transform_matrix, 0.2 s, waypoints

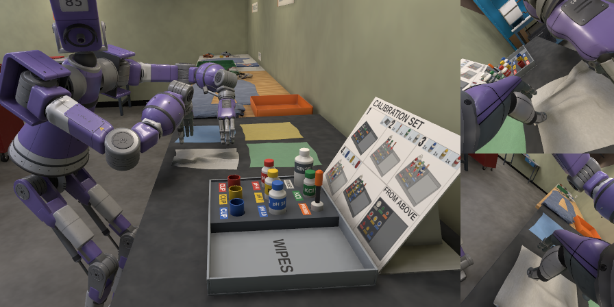R 361 145 72, 0 1 -100, -34 94 1, 58, tips 21 33 125, 21 105 124, 4 106 125, -13 106 122. L 508 191 76, 0 0 -100, -34 94 0, 54, tips 21 -37 125, 21 -106 124, 4 -106 126, -12 -107 121. Base. Camera 913 -978 480, -29 89 -36, 95 30 -3
right matrix: -0.940 -0.341 -0.002 0.361 -0.341 0.940 0.005 0.145 0.000 0.006 -1.000 0.072; gripper: 0.058; thumb: 0.021 0.033 0.125; index: 0.021 0.105 0.124; middle: 0.004 0.106 0.125; ring: -0.013 0.106 0.122
left matrix: -0.942 -0.335 0.003 0.508 -0.335 0.942 -0.002 0.191 -0.002 -0.003 -1.000 0.076; gripper: 0.054; thumb: 0.021 -0.037 0.125; index: 0.021 -0.106 0.124; middle: 0.004 -0.106 0.126; ring: -0.012 -0.107 0.121
base: 0.000 0.000 0.000

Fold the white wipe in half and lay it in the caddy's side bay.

right matrix: -0.946 -0.325 0.006 0.355 -0.325 0.946 0.003 0.156 -0.007 0.000 -1.000 0.057; index: 0.021 0.106 0.125; ring: -0.013 0.107 0.122
left matrix: -0.948 -0.319 0.003 0.500 -0.319 0.948 -0.002 0.217 -0.002 -0.003 -1.000 0.068; gripper: 0.055; middle: 0.004 -0.107 0.126; ring: -0.012 -0.106 0.121
